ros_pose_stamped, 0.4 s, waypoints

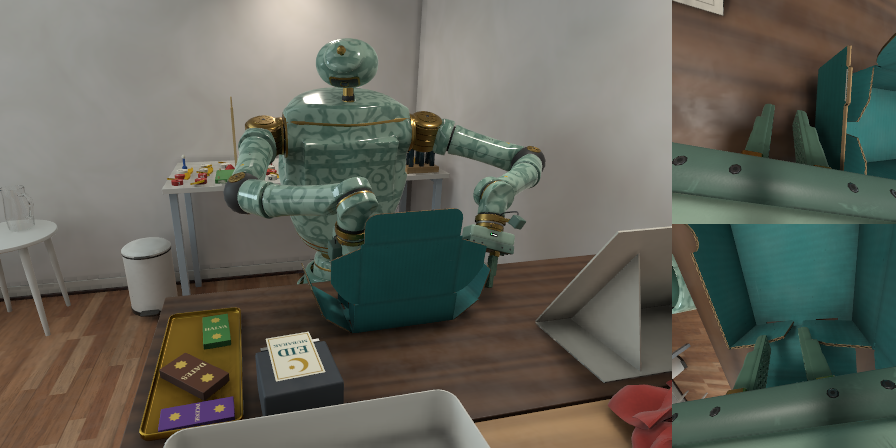R 560 -102 72, -22 0 -98, 97 10 -21, 32. L 569 212 50, 46 -30 -83, -13 -95 27, 22. Base. Camera 1383 -303 518, -92 19 -34, 21 98 0
right_pose: {position: {x: 0.5599, y: -0.1022, z: 0.0721}, orientation: {x: -0.667, y: -0.737, z: 0.072, w: 0.081}}
right_gripper: {position: 0.0322}
left_pose: {position: {x: 0.5689, y: 0.2122, z: 0.0501}, orientation: {x: 0.957, y: -0.029, z: 0.246, w: 0.150}}
left_gripper: {position: 0.0225}
base: {forward: 0.0000, left: 0.0000, turn_left: 0.000}

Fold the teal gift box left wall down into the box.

right_pose: {position: {x: 0.5620, y: -0.1048, z: 0.0587}, orientation: {x: -0.669, y: -0.736, z: 0.073, w: 0.077}}
right_gripper: {position: 0.0344}
left_pose: {position: {x: 0.5693, y: 0.1713, z: 0.0921}, orientation: {x: 0.967, y: 0.000, z: 0.250, w: 0.041}}
left_gripper: {position: 0.0255}
